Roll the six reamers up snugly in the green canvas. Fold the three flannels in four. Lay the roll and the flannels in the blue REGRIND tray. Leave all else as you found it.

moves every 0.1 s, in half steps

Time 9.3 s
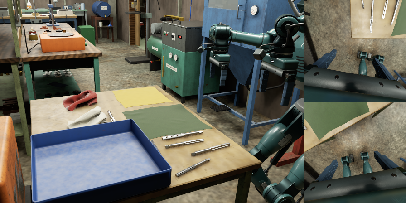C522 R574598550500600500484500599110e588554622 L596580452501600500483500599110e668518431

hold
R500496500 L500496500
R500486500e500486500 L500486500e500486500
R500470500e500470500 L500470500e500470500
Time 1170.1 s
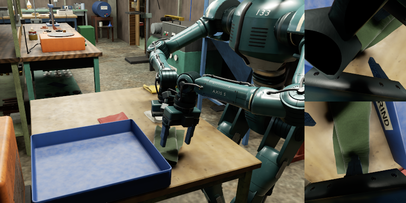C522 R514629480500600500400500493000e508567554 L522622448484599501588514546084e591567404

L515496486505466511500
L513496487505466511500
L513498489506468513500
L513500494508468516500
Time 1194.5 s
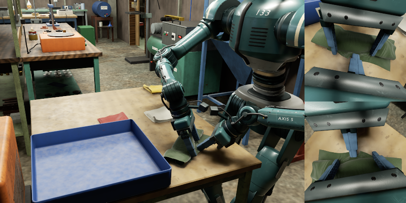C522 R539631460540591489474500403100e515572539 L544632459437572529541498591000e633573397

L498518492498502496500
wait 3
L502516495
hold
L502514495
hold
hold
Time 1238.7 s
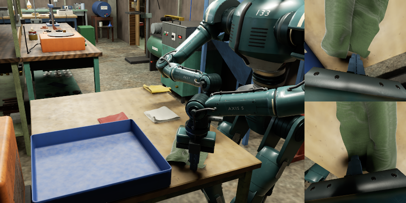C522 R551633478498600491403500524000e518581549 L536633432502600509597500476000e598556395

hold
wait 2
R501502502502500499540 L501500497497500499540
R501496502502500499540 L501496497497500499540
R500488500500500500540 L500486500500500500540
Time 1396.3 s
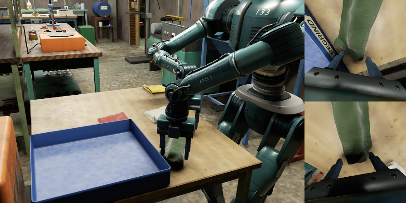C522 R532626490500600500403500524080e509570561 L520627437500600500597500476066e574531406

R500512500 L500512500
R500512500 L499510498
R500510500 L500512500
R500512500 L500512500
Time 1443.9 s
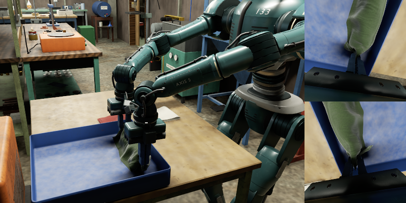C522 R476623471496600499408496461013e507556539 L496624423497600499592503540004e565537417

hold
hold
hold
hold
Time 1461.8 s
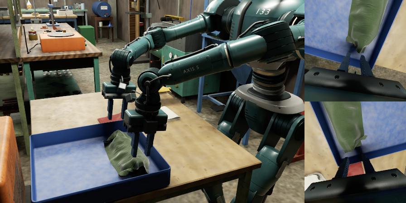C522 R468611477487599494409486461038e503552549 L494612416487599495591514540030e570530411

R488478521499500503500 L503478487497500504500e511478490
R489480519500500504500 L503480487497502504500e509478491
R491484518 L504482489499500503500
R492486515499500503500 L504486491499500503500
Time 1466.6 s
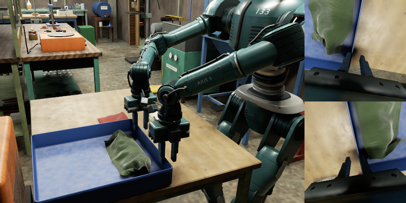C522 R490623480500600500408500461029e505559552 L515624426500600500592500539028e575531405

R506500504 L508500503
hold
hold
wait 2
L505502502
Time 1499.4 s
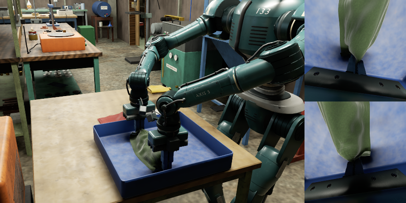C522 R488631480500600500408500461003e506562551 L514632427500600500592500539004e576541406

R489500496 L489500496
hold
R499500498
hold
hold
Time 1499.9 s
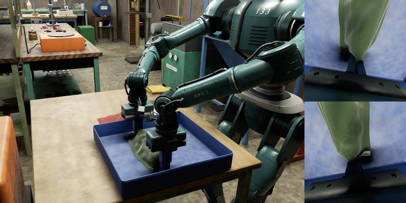C522 R487631480500600500408500461003e506562550 L513632427500600500592500540004e575542406

hold
hold
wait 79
R500500500500500500540 L499500498500500500540
R500500500500500500540
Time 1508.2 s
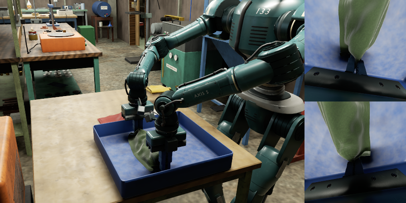C522 R487631480500600500408500461008e506562550 L512632426500600500592500540010e575542406

R500500500500500500540
R498500501500500500532
hold
R500500500
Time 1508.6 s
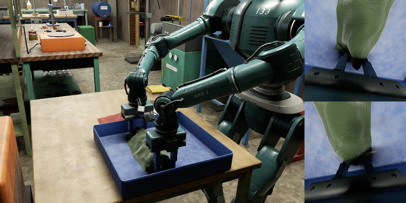C522 R487631480500600500408500461043e506562551 L512632426500600500592500540044e575542406

hold
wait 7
R500498500 L500498500
R500496500 L500494500
R498486501 L500486500
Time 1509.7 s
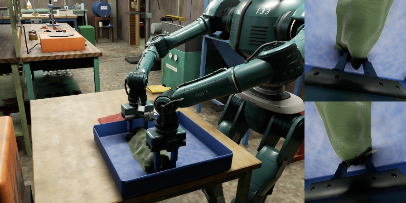C522 R487631480500600500408500461044e506561551 L512631426500600500592500540044e575541406

R498478501 L500478500
R498470501 L500470500
R498464501 L500466500
R497462499 L500462500
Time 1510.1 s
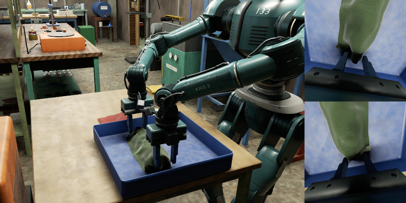C522 R487625480500600499408500461044e505559552 L512625426500600500592500540044e576538405

R498464496 L496462502
R498468492 L493468504501500502500
R498472487498500501500 L488474508
R499482480496500502500 L486484516504500503500e492488506
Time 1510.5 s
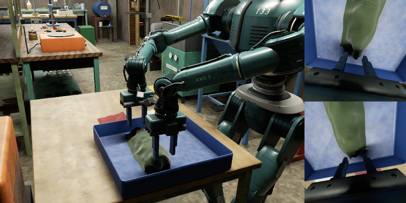C522 R487618478500600499408499461044e504556551 L511618427499600500592501540044e576535404

R501492475494500501500 L478490522504502504500
R502498472494500501500 L477494525504502507500
R502498472494500501500 L478498527504500507500
R502498472494500501500 L480500523505500506500
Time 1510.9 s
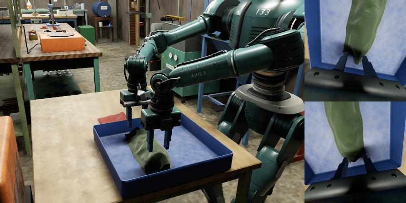C522 R487616473499600495408497461044e505556548 L507617431495600503592503539044e574535406

R501500479495500503500 L482500518
R500500487496500502500 L488498513502500504500
R501500493 L495500507
hold
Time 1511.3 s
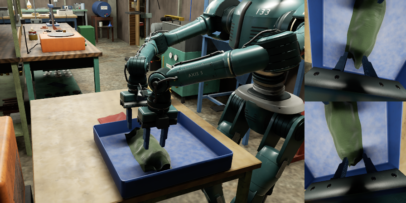C522 R487616469498600492408495461044e505557546 L504617435492600505592505539044e573535407

L500500500
hold
hold
R500500500500500500493 L500500500500500500493
R501502497 L499502503
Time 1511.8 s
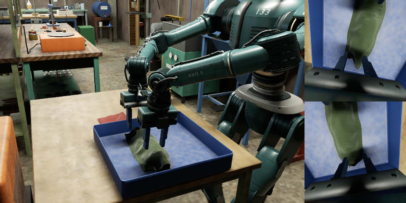C522 R487616469498600492408495461044e505557546 L504617435492600505592505539044e573535407

R501504493 L495504507502500499493
R503508487499500498493 L492508511502500499493
R504510482 L489512514
R505512479499500498493 L487514518502500499493
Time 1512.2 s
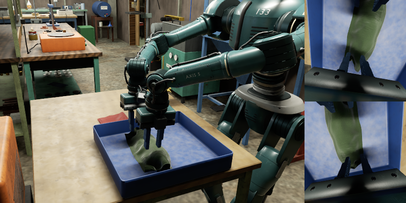C522 R488617467499600492408496461030e506557544 L502618437493600505592505539030e571537409

R504514482498500496500 L487514518
R502516486498502496493 L489514514503500496493
R502514490500500496500 L494514510503500496500
R501512493502500495494 L496514504503500496494
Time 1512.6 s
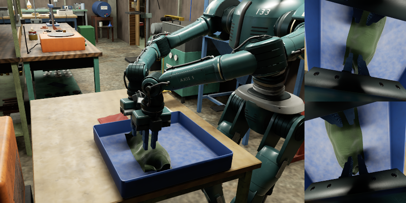C522 R488621464502600491408498461016e508559540 L500621440495600507592502539016e568540413

R500508496 L498510501501500497500
R500506500500500500497 L499506498501500497497
R498502501500500500500
R498500501500500500497 L500500500500500500497
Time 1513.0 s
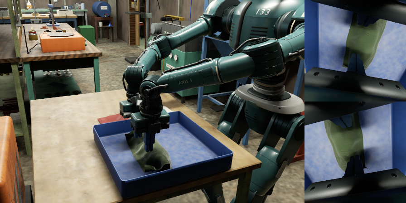C522 R488622463503600492408500461004e508559539 L499623440497600508592500539002e567541414

hold
R500500500
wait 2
R500502500 L500502500
R500504500 L500504500
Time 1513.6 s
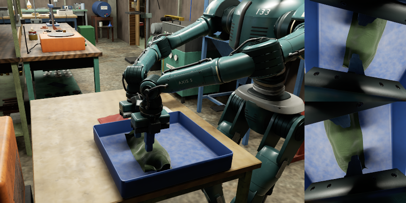C522 R488622463503600492408500461000e508559539 L499623440496600508592500539000e567541414

R502506499 L500506500
R502508499 L500508500
R500510500 L500510500
R501512502 L500510500
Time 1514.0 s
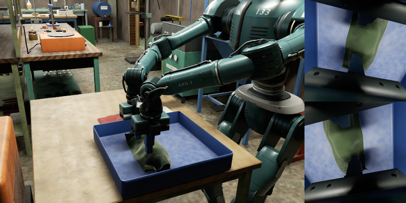C522 R488624463503600492408500461000e509560538 L499625440496600508592500539000e567542415

R503512501 L498510501
R502510499 L499510503
R499510498 L501512502
R500510500 L502512499
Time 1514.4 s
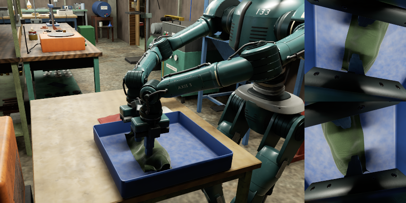C522 R488626463503600492408500461000e509561538 L499627440496600508592500539000e567544415

R500510500502500499500 L499510498e496500504
R500508500e502496495 L500508500
R500508500 L500506500
hold
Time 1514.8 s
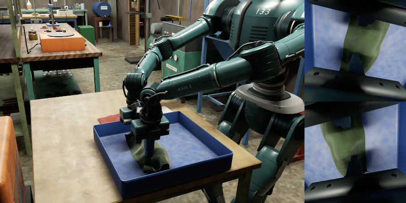C522 R488628463503600492408500461000e510561537 L499628440496600508592500539000e567544416

hold
hold
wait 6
L500502500
R500502500
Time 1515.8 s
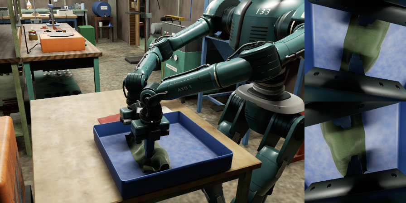C522 R489628463503600492408500461000e510561537 L500629440496600508592500539000e567544416

R500504500 L500504500
L498504501
R500504500
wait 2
L502502499
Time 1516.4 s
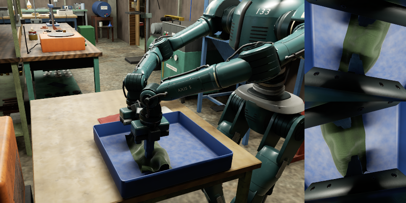C522 R488628463503600492408500461000e510561537 L499629440496600508592500539000e567544416

R503504501 L503502501
R505504502 L505502502
R509504504 L508502503
R512504505 L511504504
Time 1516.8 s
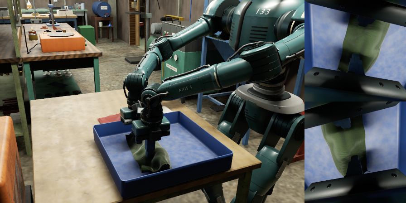C522 R489628463503600492408500461000e510561538 L500629441496600508592500539000e567544416

R512504505 L511502504
R512504505 L511502504
R512504505 L511504504
R512504505 L512502505
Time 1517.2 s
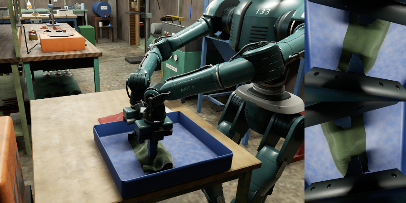C522 R491628464503600492408500461000e509562540 L502629441496600508592501539000e568544414

R512504505 L512502505
R512504505 L509504504
R513506504 L509504504
R513506504 L511502504
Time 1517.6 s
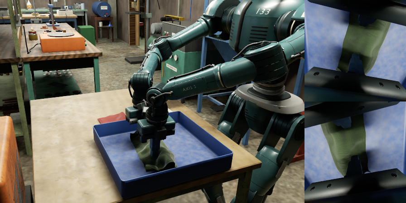C522 R493628465503600492408500461000e509562541 L504629442496600508592501539000e569543413

R512504505 L512502505
R512504505 L512504505
R512506505 L511504504
R512506505 L511502504
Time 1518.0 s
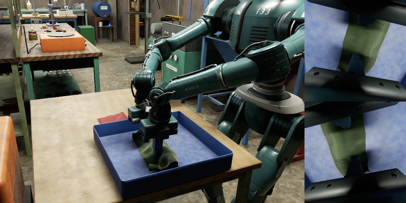C522 R495628466503600492408500461000e509563543 L506629443496600508592501539000e570543412

R509504504 L508502503
R506504504
L503504501
hold
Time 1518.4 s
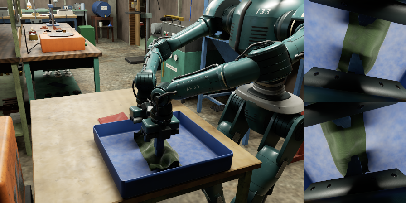C522 R496628467503600492408500461000e509563543 L508629444496600508592500539000e570543411

hold
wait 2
R502502499 L500500500
R502498499 L500496500
R500490500 L497488499
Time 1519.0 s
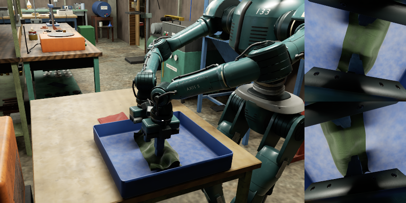C522 R497628467503600492408500461000e509563543 L508629444496600508592500539000e571542411

R497480499 L496480500
R496476497 L496476500
R497478499 L497476499
R497484499 L497482499
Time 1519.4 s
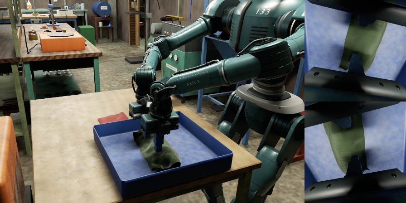C522 R496625466504600492408500461000e508561544 L507625443496600508592500539000e571540410

R499490498 L497490499
R499494498
hold
R500500500
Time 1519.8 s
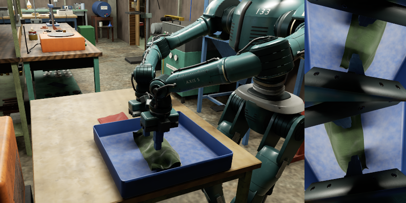C522 R496622466503600492408500461000e507560543 L507623443496600508592500539000e571540410

hold
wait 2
R498500501500500500540 L501500497500500500540
R496500504500500500540 L502498495499500498540
R491498509503500501540 L503496487497500499540
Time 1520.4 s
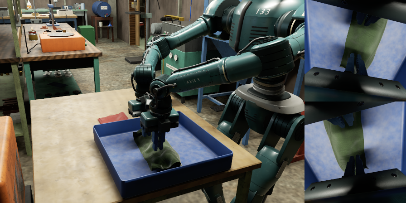C522 R496623466504600492408500461006e507561544 L507623443497600508592500539008e571540410

R488494513504500503536 L502494481495500498533
R484494517504500503500 L504494473495500498500
R483494520505500502500 L504494471495500498500
R482494518505500502500 L504494471495500498500
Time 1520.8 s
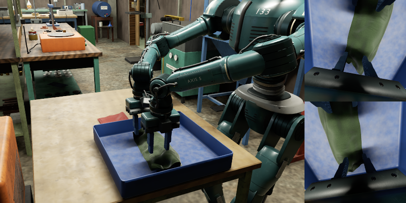C522 R492621470502600495408500461046e506559545 L508622438498600504592500539046e572538409

R482494518505500502500 L504494473495500498500
R482494518505500502500 L504494473495500498500
R486494516504500503500 L504494476495500498500e501488497
R490496512 L501496484496500497500
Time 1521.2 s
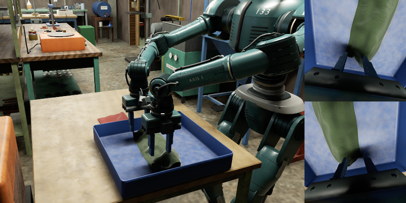C522 R489620473500600499408500461046e506558547 L509621432499600501592500539046e573537408

R494498505 L501496493
L501500497
hold
hold
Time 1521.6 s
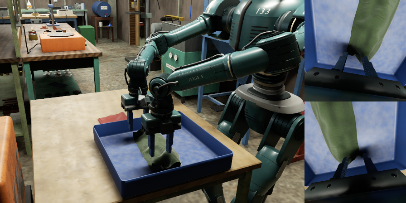C522 R488620474500600499408500461046e505558547 L509620431500600500592500539046e573536408

hold
R500502500503500501493 L500502500500500500494
R499504498 L497504499
R496508497 L494508496
R492514497 L491512496
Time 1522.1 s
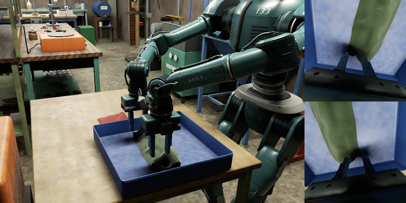C522 R488620474500600500408500461039e506558546 L508621431500600500592500539040e572537408

R491518496 L488516495
R493518495500498500500 L487518493
R493518495 L490520494
R494518496 L491520496
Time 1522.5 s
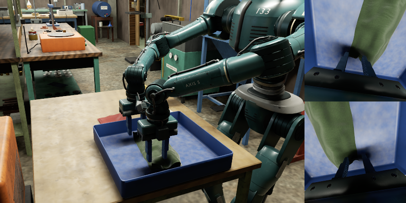C522 R486624473500600500408500460039e507559544 L506624430500600500592500539040e571540410

R496520497 L492520497
R499522498 L495522498
R499522498 L497522499
R498520501 L500520500
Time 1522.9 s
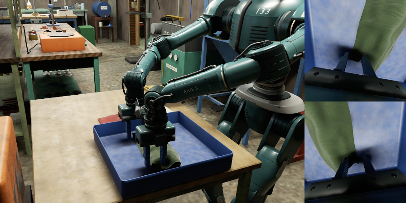C522 R485629472500600500408500460039e508561542 L505629429500600500592500539040e570543412

R500512500 L500514500
R500514500
R498514501 L497504499
hold
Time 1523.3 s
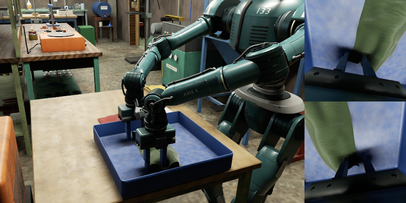C522 R485629472500600500408500460039e508561542 L505631429500600500592500539040e570544413

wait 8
R499516503 L499502498
R499518503 L499504498
R499520503501502502500
R499502498500500500500 L497502499
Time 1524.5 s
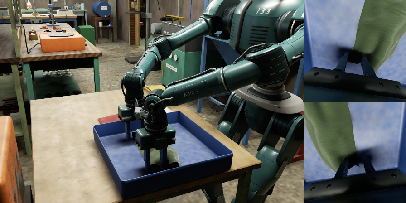C522 R485629472501600500408501460039e508561542 L505631429500600500592500539040e570545413

R500502500501500502500
hold
hold
hold
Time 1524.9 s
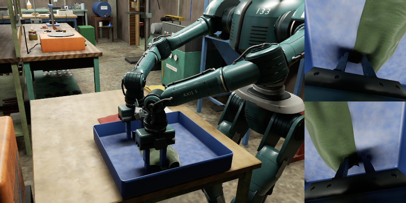C522 R485629472500600501408500460039e508561542 L504631429500600500592500539040e570545413

R498502501500500500500 L500500500
hold
R499502503 L500502500
R501504502
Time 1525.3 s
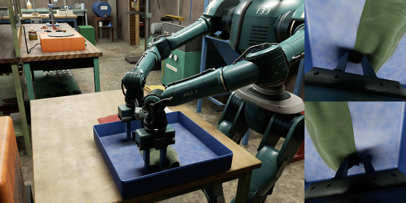C522 R485629472500600500408500460039e508561542 L504632429500600500592500539040e570544413

L500504500
L500504500
hold
R498504501501500502500 L500504500
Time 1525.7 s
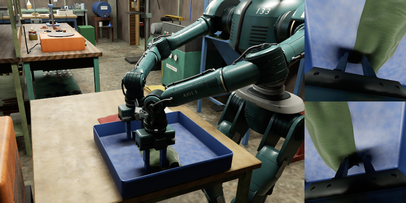C522 R485629472500600500408500460039e508561542 L504632429500600500592500539040e570545413

hold
hold
L500502500
R501504502500500500497 L500502500500500500497
hold
